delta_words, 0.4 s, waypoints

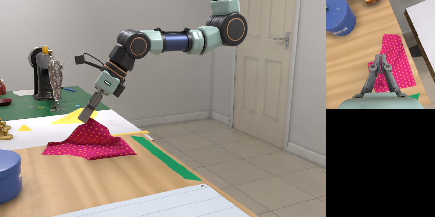R -209 251 945, -56 81 -17, -16 10 98, 1. Base. Camera 357, 0 24 97, 100 0 0

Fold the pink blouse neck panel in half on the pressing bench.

R right 7 up 4 away 29 tipnear 6 cw 16 tipleft 1 close 1 B500500500
